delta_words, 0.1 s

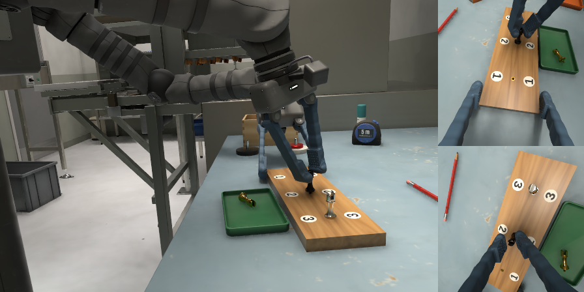R 137 170 534, 29 96 2, -82 26 -51, 17. L 133 207 667, 3 71 -71, -100 0 -4, 100. Camera 1009, -2 22 98, 100 7 0

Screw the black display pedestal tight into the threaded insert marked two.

R right 0 tipnear 6 ccw 22 close 9 L right 0 close 9
